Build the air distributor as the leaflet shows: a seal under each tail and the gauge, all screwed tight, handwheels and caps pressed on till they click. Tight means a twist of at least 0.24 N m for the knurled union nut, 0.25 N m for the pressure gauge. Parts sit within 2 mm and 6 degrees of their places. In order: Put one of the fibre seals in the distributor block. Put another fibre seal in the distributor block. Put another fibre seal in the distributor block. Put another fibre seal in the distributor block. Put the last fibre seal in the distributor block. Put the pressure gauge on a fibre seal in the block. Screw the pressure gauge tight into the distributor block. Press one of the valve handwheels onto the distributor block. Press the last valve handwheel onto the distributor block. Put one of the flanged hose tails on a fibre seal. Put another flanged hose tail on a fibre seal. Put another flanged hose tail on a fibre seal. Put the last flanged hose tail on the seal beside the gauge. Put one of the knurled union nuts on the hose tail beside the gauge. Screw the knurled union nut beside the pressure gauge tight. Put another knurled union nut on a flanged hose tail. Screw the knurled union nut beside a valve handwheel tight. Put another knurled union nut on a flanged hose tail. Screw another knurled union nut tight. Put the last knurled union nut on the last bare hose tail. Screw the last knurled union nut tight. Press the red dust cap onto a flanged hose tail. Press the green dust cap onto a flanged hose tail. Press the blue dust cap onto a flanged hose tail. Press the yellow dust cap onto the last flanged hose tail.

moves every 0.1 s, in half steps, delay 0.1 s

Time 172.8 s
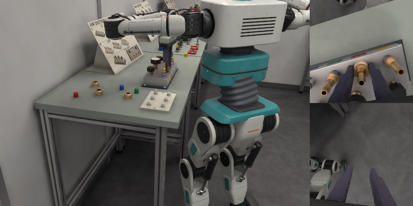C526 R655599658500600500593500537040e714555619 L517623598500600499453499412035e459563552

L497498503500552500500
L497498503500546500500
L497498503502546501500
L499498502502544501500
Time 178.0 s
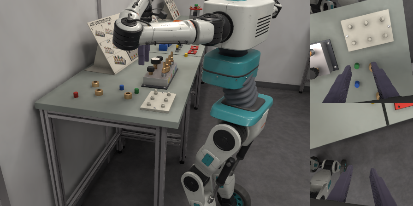C526 R593599674500600500563500578040e665554669 L489599545500600500469500405047e479553474

L463560490500462500500
L452578487500450500500
L446584485502446501500
L448580486502448501500
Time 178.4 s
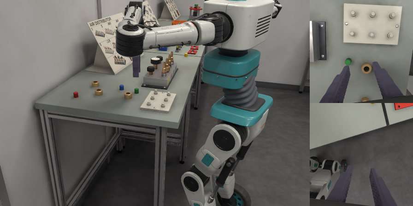C526 R593599674500600500563500578040e665554669 L480613543501600500501500400054e481557470

L459564489499458502500
L472542495499472502500
L486520498
L496506499501496502500
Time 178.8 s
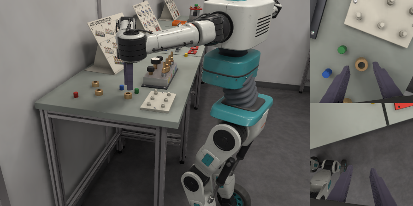C526 R593599674500600500563500578040e665554669 L473625540501600500528500404054e483560466

hold
L500500500500500500500
hold
hold
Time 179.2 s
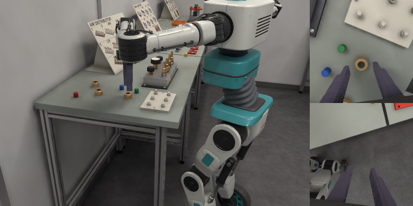C526 R593599674500600500563500578040e665554669 L472626540500600500528500404054e484560466

L500512500
L500528500
L500536500
L500536500
